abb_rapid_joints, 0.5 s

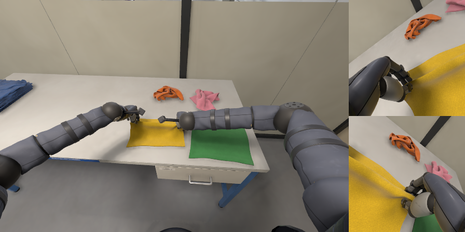R joints 76 34 -102 97 29 -65 98, 606 -123 858, 12 6 -99, 97 -20 11, 3, tips 17 44 121, 20 61 125, 3 63 125, -12 57 122, -27 58 109. L joints 66 32 -79 86 41 -54 54, 653 93 891, 7 -10 -99, -98 19 -9, 1, tips 16 -43 122, 21 -58 125, 4 -58 125, -12 -53 122, -27 -54 109. Torso joints 713. Base. Head -10 45. Camera 130 -14 1427, 70 -12 -71, -17 -98 0
T_ROB_R: MoveAbsJ [75.6,33.8,-101.9,97.3,28.5,-65.3,97.6], vmax, fine, tool0;
T_ROB_R: g_MoveTo 3.1;
T_ROB_R: Set_thumb [16.7,44.1,121.3];
T_ROB_R: Set_index [20.3,61.5,125.2];
T_ROB_R: Set_middle [3.4,62.9,125.1];
T_ROB_R: Set_ring [-12.2,57.1,122.1];
T_ROB_R: Set_little [-27.2,58.2,109.4];
T_ROB_L: MoveAbsJ [66.1,31.7,-79.1,85.8,40.6,-54.0,53.6], vmax, fine, tool0;
T_ROB_L: g_MoveTo 0.5;
T_ROB_L: Set_thumb [16.0,-42.8,122.0];
T_ROB_L: Set_index [20.6,-58.5,125.2];
T_ROB_L: Set_middle [4.2,-58.2,125.0];
T_ROB_L: Set_ring [-12.3,-53.0,121.9];
T_ROB_L: Set_little [-27.5,-54.4,109.4];
Set_torso [713.4];
Set_base [0.0,0.0,0.0];
Set_head [-10.0,45.0];

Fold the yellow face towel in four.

T_ROB_R: MoveAbsJ [80.9,34.9,-101.0,100.7,32.4,-68.3,95.9], vmax, fine, tool0;
T_ROB_R: g_MoveTo 0.0;
T_ROB_R: Set_thumb [19.0,66.0,110.2];
T_ROB_R: Set_index [19.9,43.4,118.2];
T_ROB_R: Set_middle [4.0,54.3,121.7];
T_ROB_R: Set_ring [-12.1,57.5,121.7];
T_ROB_R: Set_little [-27.0,58.2,109.4];
T_ROB_L: MoveAbsJ [70.0,32.7,-78.2,89.0,40.9,-56.0,54.8], vmax, fine, tool0;
T_ROB_L: g_MoveTo 0.0;
T_ROB_L: Set_thumb [18.6,-67.0,109.7];
T_ROB_L: Set_index [19.8,-41.6,118.4];
T_ROB_L: Set_middle [4.4,-49.3,120.9];
T_ROB_L: Set_ring [-12.3,-52.0,122.0];
T_ROB_L: Set_little [-27.4,-55.1,109.4];
